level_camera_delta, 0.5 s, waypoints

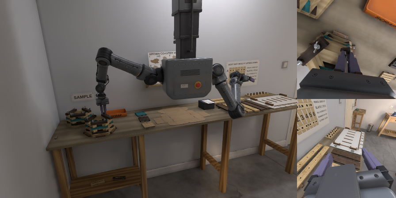R 898 343 1635, 79 36 49, 59 -25 -77, 94. L -390 498 1384, 0 100 0, 89 0 45, 14. Base. Camera 620, -1 28 96, 100 5 0

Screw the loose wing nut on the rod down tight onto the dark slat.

R500500500 L500500500500598501493 B500500500
